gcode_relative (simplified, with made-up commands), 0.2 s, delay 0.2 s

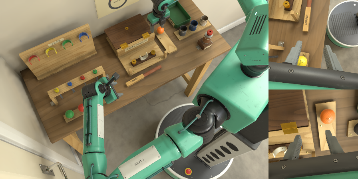R 557 -160 120, 0 0 -100, -31 -95 0, 54. L 462 267 163, -5 -57 -82, -93 33 -18, 50. Base. Camera 101 572 1261, 25 -30 -92, -76 -65 0

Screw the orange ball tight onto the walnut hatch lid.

T1 G91 G1 X1.7 Y-16.7 Z-9.5 A0.1 B0.0 C13.1 S53.6
